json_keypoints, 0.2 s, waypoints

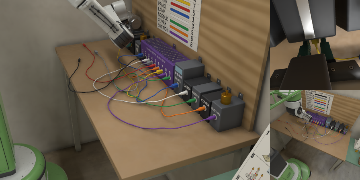R 722 337 906, 19 1 -98, 1 -100 -1, 27. Base. Camera 121 -1336 1553, 32 82 -48, 93 -37 -2
{"arm": {"points": [699.2, 336.3, 1023.5, 721.9, 360.6, 905.8, 722.4, 313.8, 905.6]}, "base": [0.0, 0.0, 0.000]}

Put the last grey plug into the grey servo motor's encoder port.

{"arm": {"points": [690.4, 336.6, 1044.1, 712.8, 361.0, 926.4, 713.7, 314.3, 926.2]}, "base": [0.2, 0.1, 0.000]}
